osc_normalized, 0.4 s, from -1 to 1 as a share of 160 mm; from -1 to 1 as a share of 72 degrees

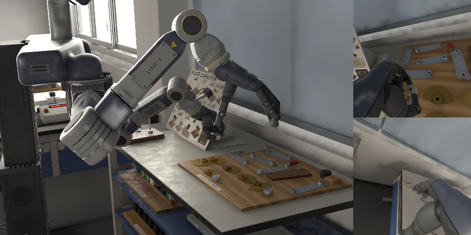R 401 -492 359, 0 0 -100, 97 -26 0, 96, tips 15 -12 123, 21 106 124, 4 106 125, -13 107 122, -28 104 102. L 535 188 115, 19 -24 -95, -79 -62 0, 8, tips 18 -31 107, 18 -62 108, 7 -45 63, -10 -43 56, -22 -41 51. Base. Camera 22 -1565 651, 20 95 -24, 97 -22 -5

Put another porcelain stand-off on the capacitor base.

[0.000, 0.000, 0.000, 0.000, 0.000, 0.000, -1.00, 0.000, 0.000, 0.000, 0.000, 0.000, 0.000, 0.000, 0.000, 0.000, 0.000, 0.000, 0.000, 0.000, 0.000, 0.000, -0.062, 0.590, 0.076, 0.004, 0.001, 0.062, 1.00, 0.000, 0.000, 0.000, 0.000, 0.000, 0.000, 0.000, 0.000, 0.000, 0.000, 0.000, 0.000, 0.000, 0.000, 0.000, 0.000, 0.000, 0.000]
